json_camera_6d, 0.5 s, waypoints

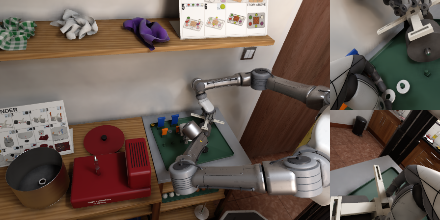R 263 53 1458, -3 72 69, 61 56 -56, 18, tips 15 28 133, 17 77 135, 7 48 68, -11 46 60. L 119 172 1395, -8 72 69, 13 69 -71, 9, tips 17 -34 122, 18 -70 124, 7 -48 70, -11 -46 62. Base. Camera 1915, 7 -73 -67
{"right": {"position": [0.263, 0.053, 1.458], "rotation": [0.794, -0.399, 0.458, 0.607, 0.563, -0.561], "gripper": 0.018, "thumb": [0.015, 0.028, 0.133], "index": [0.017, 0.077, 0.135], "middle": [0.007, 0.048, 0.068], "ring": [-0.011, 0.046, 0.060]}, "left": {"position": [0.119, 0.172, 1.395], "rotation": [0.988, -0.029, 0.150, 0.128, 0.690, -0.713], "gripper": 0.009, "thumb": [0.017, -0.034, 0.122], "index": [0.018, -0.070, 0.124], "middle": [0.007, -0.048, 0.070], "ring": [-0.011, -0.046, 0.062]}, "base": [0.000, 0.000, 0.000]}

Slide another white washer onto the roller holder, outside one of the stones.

{"right": {"position": [0.263, 0.051, 1.455], "rotation": [0.794, -0.400, 0.459, 0.607, 0.563, -0.560], "gripper": 0.004, "thumb": [0.015, 0.068, 0.115], "index": [0.023, 0.034, 0.116], "middle": [0.007, 0.049, 0.068], "ring": [-0.011, 0.046, 0.061]}, "left": {"position": [0.099, 0.177, 1.396], "rotation": [0.992, -0.014, 0.123, 0.098, 0.697, -0.711], "gripper": 0.000, "thumb": [0.017, -0.039, 0.121], "index": [0.019, -0.065, 0.121], "middle": [0.007, -0.048, 0.069], "ring": [-0.011, -0.046, 0.062]}, "base": [0.000, 0.000, 0.000]}
